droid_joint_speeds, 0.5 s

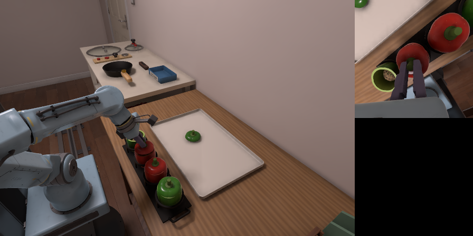R joints 113 41 125 131 -76 75 -141, 361 -142 117, 38 -17 -91, -42 -91 0, 10. Torso joints 297. Camera 223 -631 587, 40 70 -59, 87 -50 0

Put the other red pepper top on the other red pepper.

[-0.02, 0.00, -0.04, 0.04, -0.03, -0.05, 0.06, 0.88, 0.000]
